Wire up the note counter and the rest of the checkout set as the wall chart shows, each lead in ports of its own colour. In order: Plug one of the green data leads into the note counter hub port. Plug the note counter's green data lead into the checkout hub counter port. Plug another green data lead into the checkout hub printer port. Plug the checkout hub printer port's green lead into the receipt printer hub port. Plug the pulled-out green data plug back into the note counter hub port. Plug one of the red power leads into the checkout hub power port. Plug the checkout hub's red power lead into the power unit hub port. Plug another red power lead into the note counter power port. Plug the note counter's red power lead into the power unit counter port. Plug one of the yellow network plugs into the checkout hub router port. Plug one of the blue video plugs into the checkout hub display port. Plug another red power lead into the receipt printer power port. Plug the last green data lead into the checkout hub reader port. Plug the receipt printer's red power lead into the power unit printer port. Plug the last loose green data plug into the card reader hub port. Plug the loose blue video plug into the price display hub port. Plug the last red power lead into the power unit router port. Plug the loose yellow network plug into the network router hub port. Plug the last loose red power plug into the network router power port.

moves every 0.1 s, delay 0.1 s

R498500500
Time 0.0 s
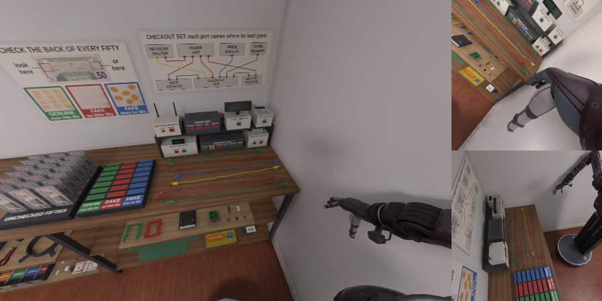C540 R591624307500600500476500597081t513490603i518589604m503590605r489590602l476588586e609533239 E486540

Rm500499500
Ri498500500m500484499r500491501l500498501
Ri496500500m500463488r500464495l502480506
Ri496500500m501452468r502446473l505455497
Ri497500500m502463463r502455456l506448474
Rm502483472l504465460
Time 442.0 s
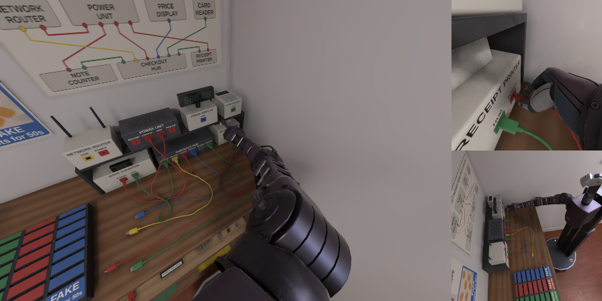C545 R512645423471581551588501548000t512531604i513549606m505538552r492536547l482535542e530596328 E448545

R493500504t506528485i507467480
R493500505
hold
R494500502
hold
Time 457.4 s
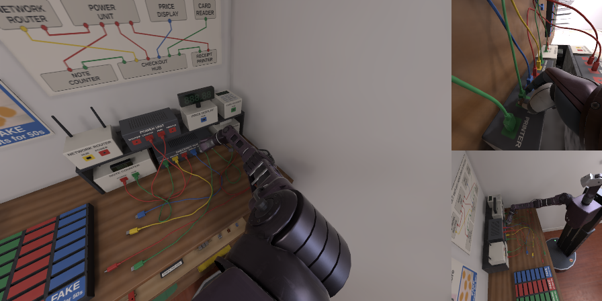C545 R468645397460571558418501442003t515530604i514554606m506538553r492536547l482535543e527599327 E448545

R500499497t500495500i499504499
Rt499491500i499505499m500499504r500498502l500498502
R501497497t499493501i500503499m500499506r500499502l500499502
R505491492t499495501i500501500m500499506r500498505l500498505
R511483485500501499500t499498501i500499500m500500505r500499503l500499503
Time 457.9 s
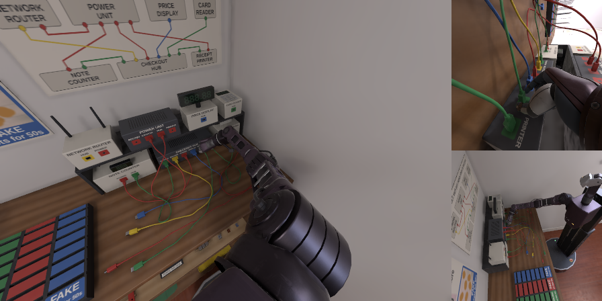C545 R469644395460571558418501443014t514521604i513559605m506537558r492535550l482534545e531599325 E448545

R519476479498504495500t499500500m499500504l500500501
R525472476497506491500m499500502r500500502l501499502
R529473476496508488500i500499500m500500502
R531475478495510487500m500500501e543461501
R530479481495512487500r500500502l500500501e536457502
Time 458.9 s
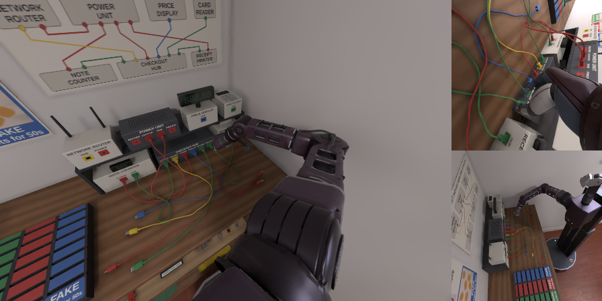C545 R496624377505581559405523478013t513521604i513558605m505536562r492534555l482532550e568577319 E448545

R512494495503511499500
R504498498
hold
hold
hold
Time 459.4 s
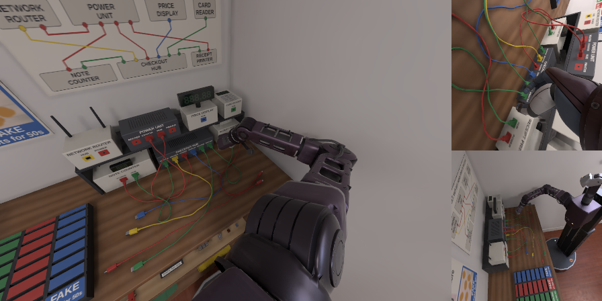C545 R500622375512579560404524488013t513521604i513558605m505536562r492534556l482532550e570579315 E448545

hold
B500501496
B500502484
B501504467
B501507451
B501509440
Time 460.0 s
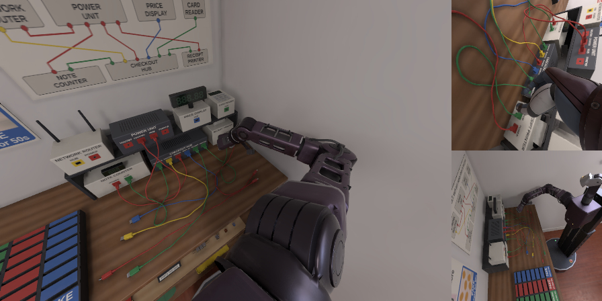C545 R500623375512579560404524487013t513521604i513558605m505536562r492534556l482532550e570579315 E448545

B502509434
B502509434
B502508438
B501507448
B501505462
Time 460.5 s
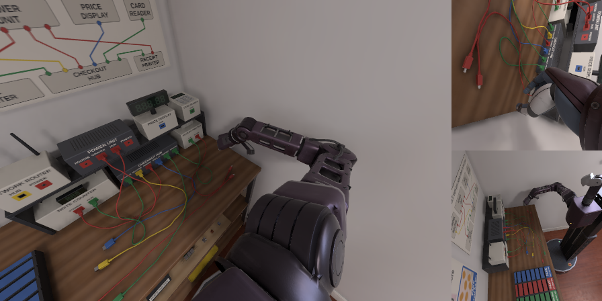C545 R500622375512579560404524487013t513521604i513558605m505536562r492534556l482532550e570579316 E448545

B500503480
hold
hold
hold
hold
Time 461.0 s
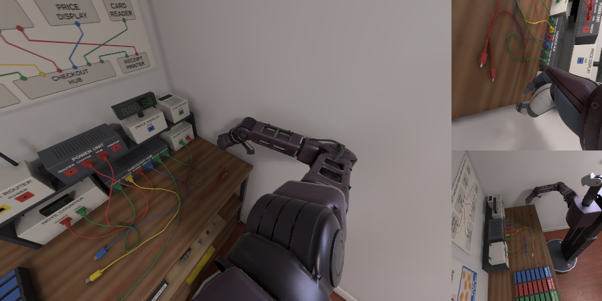C545 R500622375512579560404524487013t513521604i513558605m505536562r492534556l482532550e570579315 E448545

hold
R496506495502508500500
R493513491504515500500
R490515489506518501500
R490514489506518502500
R491515489507516505500
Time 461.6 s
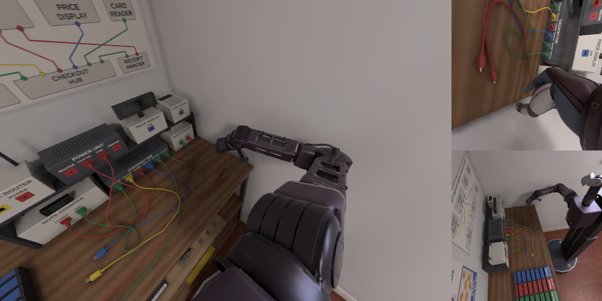C545 R498627372524576561403523509013t513521604i513558605m505536562r492534556l482532550e567587314 E448545

R492515489508514509500
R493515490509512513500
R494516491509510513500
R496519494507506509500
R497519496504503504500
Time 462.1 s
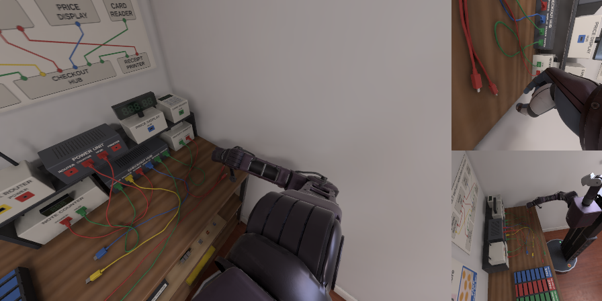C545 R494636368524572565405503533013t513521604i513558605m505536562r492534556l482532550e564606300 E448545

R499512498
R499504499
hold
hold
R500510501
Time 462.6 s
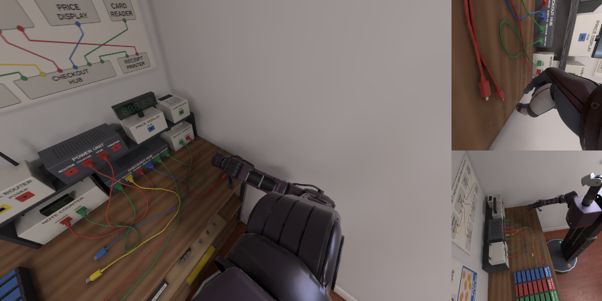C545 R494640367524571567406500534013t513521604i513558605m505536562r492534556l482532550e563609298 E448545

R500521502500501500500
R499527502
R499527502
R500523501
R500516500
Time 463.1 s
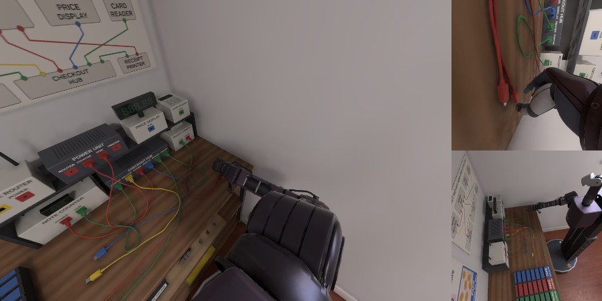C545 R494652369525571566406500535013t513521604i513558605m505536562r492534556l482532550e559613294 E448545

R499508499
R499503499499501500500
hold
R499500499500500500500
hold
hold
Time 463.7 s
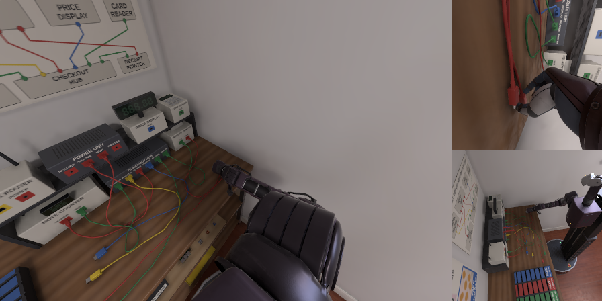C545 R494654368525571566406500535013t512521604i512558605m505536562r492534556l482532550e558614293 E448545

Rt500504500i500494500
R500500500
Rt500504500
Rt501504500i501493500
Rt500504500i501493500
Ri501493499
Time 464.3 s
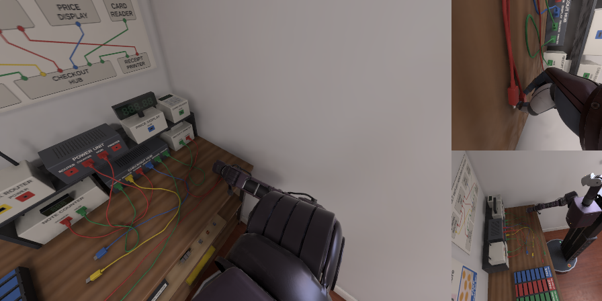C545 R494654369525571566406500535006t513526604i513553606m505536562r492534556l482532550e559614293 E448545

Rt500504500i501491499
Rt500501500i501495499
Rt501509497i502488496m500500499r500500499l501501499
Rt502517493i504481491m500500497r500500497l501500498
Rt503523490i505477488
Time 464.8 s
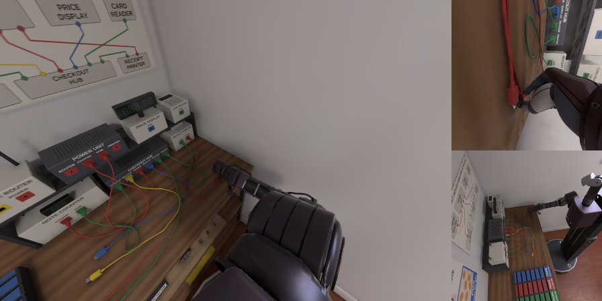C545 R494654369525571566406500535002t512528604i513548606m505536562r492534555l482533550e559614293 E448545

Rt503522491m500500497l501500498
Ri505477489m500500497r500500498l501500498
Rr500500498
Rm500500497r500500498l500500498
hold
R499499500m500500497r500500498l500500498
R499489499500499500500
